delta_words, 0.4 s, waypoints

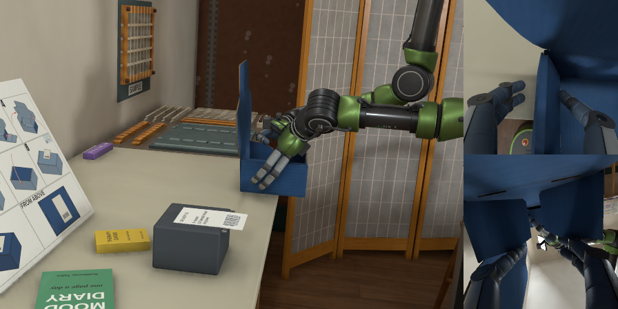R 145 323 1484, -10 8 -99, 99 -10 -10, 52, tips 0 -32 147, 12 36 150, -12 38 147. L 92 368 1283, -55 82 12, 14 -5 99, 50, tips 0 35 146, 12 -32 146, -12 -32 147. Base. Camera 1209, 1 24 97, 100 -6 0

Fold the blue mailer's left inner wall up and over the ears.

R down 5 near 1 tipaway 0 close 1t500499500i500499500m500500500 L left 1 down 4 tipnear 2 ccw 1 tipleft 2 close 4t500496499i500500500m500500500 B500500500
